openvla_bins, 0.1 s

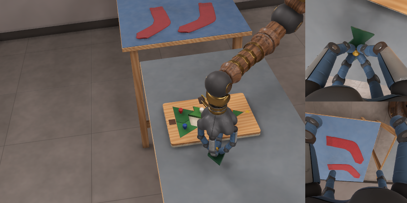R 438 -730 2133, 8 77 63, -53 57 -63, 195, tips 0 -110 179, 109 0 179, 0 109 179, -109 0 179. L 223 165 1449, 8 78 63, 37 -61 70, 12, tips 0 16 178, 16 0 178, 0 -15 178, -15 0 178. Base. Camera 1145, -8 -77 -63

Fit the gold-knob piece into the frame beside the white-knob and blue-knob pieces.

128 128 128 128 128 128 255 128 128 128 128 128 128 128 128 128 128 128 128 125 120 138 132 158 152 0 128 128 128 128 128 128 128 128 128 128 128 128 128 128 128
